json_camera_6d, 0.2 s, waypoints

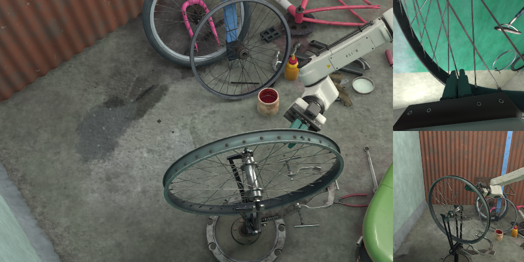R 238 23 1103, -52 61 -60, 77 63 -4, 8. Camera 1761, -11 -52 -84
{"arm": {"position": [0.238, 0.023, 1.103], "rotation": [-0.354, 0.480, 0.803, 0.775, 0.631, -0.035], "gripper": 0.008}}

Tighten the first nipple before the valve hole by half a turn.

{"arm": {"position": [0.238, 0.023, 1.103], "rotation": [-0.334, 0.498, 0.800, 0.859, 0.511, 0.041], "gripper": 0.009}}
